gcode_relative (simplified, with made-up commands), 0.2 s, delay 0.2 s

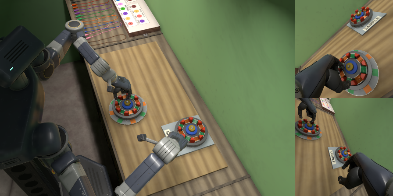R 500 -282 997, 0 0 -100, 71 70 0, 13, tips 15 28 124, 15 67 125, 6 44 74, -10 40 66, -21 39 60. L 411 120 898, -16 2 -99, -98 8 16, 26, tips 15 -20 125, 14 -78 126, 6 -44 74, -10 -40 66, -21 -39 60. Base. Camera 226 -746 2011, 22 58 -79, 94 -34 0

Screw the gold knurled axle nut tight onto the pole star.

T2 G91 G1 X4.5 Y-5.5 Z-0.7 A-0.3 B-2.2 C0.1 S23.8
T2 M100 (index) 0.8 0.9 0.2
